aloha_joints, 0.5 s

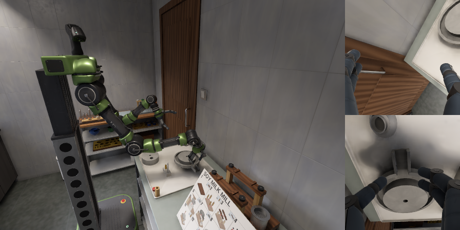R joints 18 25 77 23 -67 161, 661 -337 108, -1 19 -98, -100 -6 0, 51, tips 0 -35 146, 12 33 147, -12 33 147. L joints -20 16 115 18 -109 37, 616 3 286, 79 -19 -58, -60 -38 -70, 126, tips 0 73 145, 12 -75 146, -12 -75 146. Torso joints 679. Base. Camera 152 -1139 805, 36 86 -36, 92 -39 -1
[-0.357, 0.280, 2.002, 0.307, -1.897, 0.648, 1.00, 0.000, 0.073, 0.145, 0.012, -0.075, 0.146, -0.012, -0.075, 0.146, 0.309, 0.436, 1.339, 0.410, -1.174, 2.805, 0.40, 0.000, -0.035, 0.146, 0.012, 0.033, 0.147, -0.012, 0.033, 0.147, 0.679, 0.000, 0.000, 0.000]

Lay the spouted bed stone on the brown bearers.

[-0.335, 0.367, 1.719, 0.693, -1.662, 1.183, 0.72, 0.000, 0.051, 0.146, 0.012, -0.053, 0.147, -0.012, -0.053, 0.147, 0.314, 0.435, 1.295, 0.421, -1.135, 2.779, 0.40, 0.000, -0.035, 0.146, 0.012, 0.033, 0.147, -0.012, 0.033, 0.147, 0.679, 0.000, 0.000, 0.000]
